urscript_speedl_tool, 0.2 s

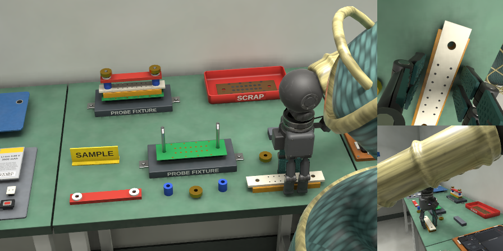R 202 941 1026, 0 100 0, 9 0 -100, 51. Camera 963, -2 61 79, 100 3 0

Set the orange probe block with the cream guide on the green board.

speedl(in_tool([0.000, 0.000, 0.000, 0.00, 0.00, 0.00]), a=5)
rq_move(184)
